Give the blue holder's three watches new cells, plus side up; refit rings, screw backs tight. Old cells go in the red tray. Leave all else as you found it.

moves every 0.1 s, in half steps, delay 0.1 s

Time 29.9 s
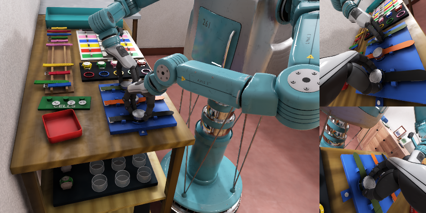C535 R483616451500600500582500442038t516520624i524573625m506573625e474568531 L497616408500600500582500442037t514479624i524427625m507427625e572556350

R500498500500514500500t500499500m500502500 L500500500500514500500t501501500i500498500m500499500
R500500500500546500500t499499500i500502500m500503500 L500500500500546500500t501501500i500497500m500498500
R500500500502570500500t500497500i500504500m500504500 L500500498500568500500t500503500i500496500m500497500
R500500500500584500500t499496500 L498500498500582500500t500503500i500498500m500497500
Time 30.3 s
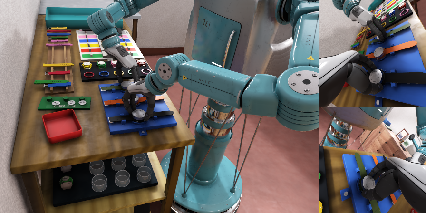C535 R483616451500600500578500438042t516518625i524575626m506575625e475568533 L497616408500600500578500437042t514481624i524425625m507425625e572556350

R500500500500592500500t499497500m500502500 L498500498500590500500
R500500500498596500500 L498498502500598500500i500499500
R502500500498604500500e546540536 L500498502500606500500t501501500
R500500500500610498500t500502500i500498500m500499500 L500498502500610500500t501498500i500501500m500501500
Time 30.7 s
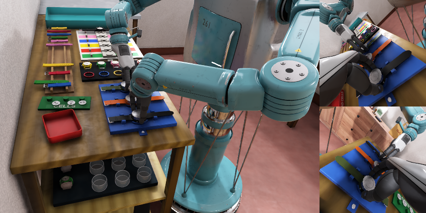C535 R483616451499600500517501401049t515515625i524579626m506578625e482572546 L497616408500600499517499401047t514484624i524422625m507422625e559554356

R498498500498594498500t500506500i500494500m500495500 L500498502500592500500t501495500i500505500m500505500
R498498500498564502500 L500500502500562500500
R500502500500522502500t500505500i500495500m500495500 L500502500500522500500t500496500i500504500m500505500
R500502500500484500500i500498499m500500499 L500502500500484500500t500496500i499501500m500501500e510496487
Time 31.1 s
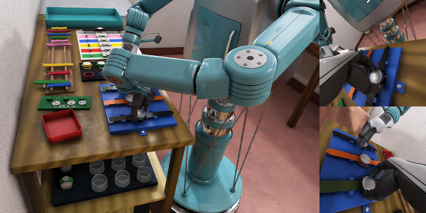C535 R483615451500600500463500407041t515518625i524574626m506575625e488579546 L497616408500600500463500407041t515481624i524425625m507425625e549554364

R500504500502442500500t501510498i499495499m500498499 L500502498498444500500t500489498i499504500m499503499
R500504500502408500500t501517496i499492498m500495498 L500502498498410500500t501482496i499507499m499506498
R498500500500396500500t500517496i499492498m500493498 L502502498500396500500m499507498
R498500500500398498500t500517496i499490498m500492498e466472467 L500502498502398502500t503482496i499510498m500509497e571488453
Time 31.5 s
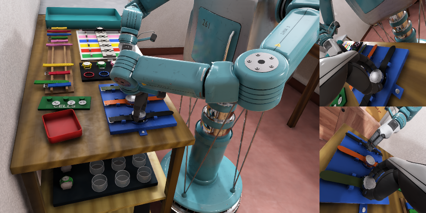C535 R483616451500600501497501400038t516521624i524573625m506573624e483574546 L497616408500600499496499400038t514479624i524426625m506426625e556554358

R498500498500402498500 L500502500502402500500t503483497
R500500498498406498500 L502500502502406500500t503484497m500509498e551510480
R500500498498410500500t500515497i499492499m500493499 L502500502502412500500t503485497i499508498m500508498e551552499
R500498500500426500500t500507499i500496500m500497500 L500500500502426500500t501493499i499503500m500503500
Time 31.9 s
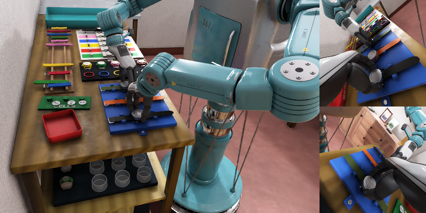C535 R483616451500600500562500422037t516521624i524572625m506573624e477569538 L497616408500600499562499422037t514479624i524427625m506427625e569553350

R500500500502448500500t500501500i500501500m500501500 L498500498502446500500t500499500i500499500m500499500
R500500500502472500500t500499500 L498500500500470500500t500500499i500499500
Rt500499500i500502500m500502500 L498500500t501501500i500498500m500499499
R500500500500498500500t499498500i500502500m500502500 Lt501501500i500498500m500499499
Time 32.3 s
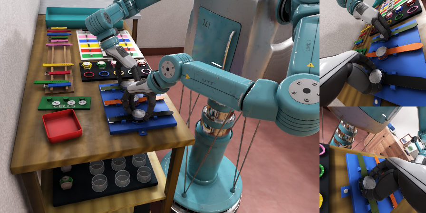C535 R483616451500600500588500452040t516519624i524574625m506574625e474569528 L497616408500600500588500452040t513480624i524426625m507425625e574561351

Rt499497500i500504500m500504500 Lt501503500i500496500m500497500
Rt499495500i500505500m500505500 Lt501506500i500495500m500494500
R500500500 Lt501505500m500496500
Lm500498500
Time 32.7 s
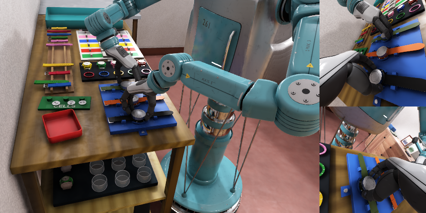C535 R483616451500600500588500453047t516516624i524578626m506578625e474569528 L497616408500600500588500453047t514483624i524422625m507421625e574561351

Ri500501500
R500498500500510500500 L500500500500508500500
R500498500500524500500 L500498500500522500500
R500500500500546500500 L500500500500548500500
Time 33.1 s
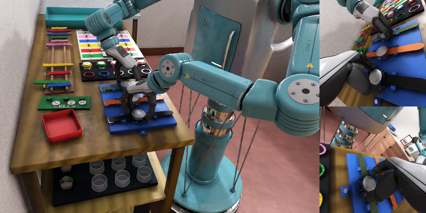C535 R483616451500600500587500451051t515513624i524580626m506580625e474569529 L497616408500600500587500451051t514486624i524420625m507419625e574561351

R500500500500570500500 L500500500500572500500
R500500500500586500500 L498500498500584500500
R500500500500594500500 L500500500500592500500
R500500500500598500500 L500498502500600500500
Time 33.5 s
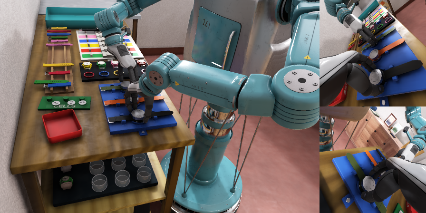C535 R483616451500600501549501413052t515513624i524580626m506580625e478570542 L497616408500600499550499414052t515486624i524420625m507419625e567556352

R502500500500602500500 L500498502500606500500
R502500500498606500500t500502500i500499500 L500498502500608500500t501498500i500501500
R498498500498588500500t500505500i500495500m500496501 L500498502502588500500t501494500i500505500m500506500e433490548
R496498499498560500500t500505500 L500500500500558500500m500510500
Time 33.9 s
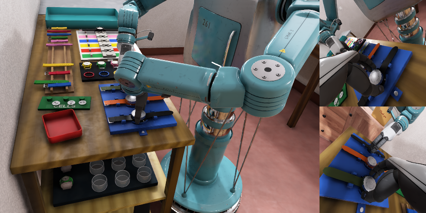C535 R484616451500600500479500402051t515514624i524579626m506580625e485576546 L497616408500600500478500402050t515486624i524421625m507420625e552556362

R498500498500530502500t500505500i500495500m500495500 L500502498498530500500i500505500m500504500
R500502500500512502500t500504500i500494500m500494500 Lt500497500i500505500m500504500
R500502500500502500500t500499500i500499500m500498500 Lt499500500i499500500m500500501
Rt500505499i500498499m500498499 Lt500493499i499502499m500504499
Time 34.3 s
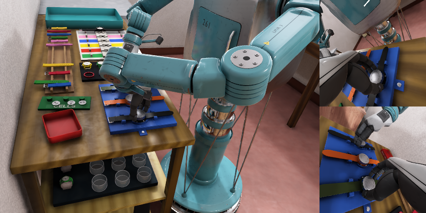C535 R483615451500600500460500408041t515518625i524574626m506574625e487579545 L497616408500600500460500408040t516482624i524426625m507426625e549555365

Rt501512498i499495499m500496498 Lt501486498i499505499m500507498
R500500500t501519496i499492498m500493497 Lt501483497i499508499m499509498
Rm500493498 Lm499508498
R500500500500496500500t501518496i499490498m500491498 L500500500500496500500t501483496i499509498m500510497
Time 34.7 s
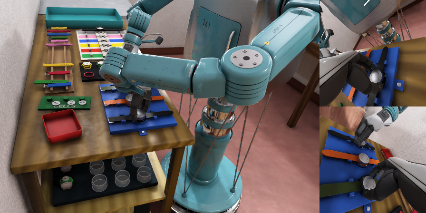C535 R483616451500600500460500408038t515520624i524573625m506573625e487579545 L497616408500600500460500408037t516479624i524427625m506427625e549555364

R500500500500480500500 L500502500500480500500t501482496m500510497
R500502500500458500500 L500502500500458500500
R502502500500426500500 L500502500500428500500
R500502500500404500500 L500502500500404500500e573502447
